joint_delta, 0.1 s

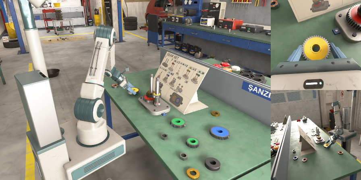R joints -33 35 15 113 -76 53 -44, 522 252 30, 60 -36 -72, -51 -86 0, 86. Torso joints 467. Base. Camera -276 -767 644, 56 70 -43, 77 -63 -2

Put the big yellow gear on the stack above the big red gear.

R507462513465586562442489
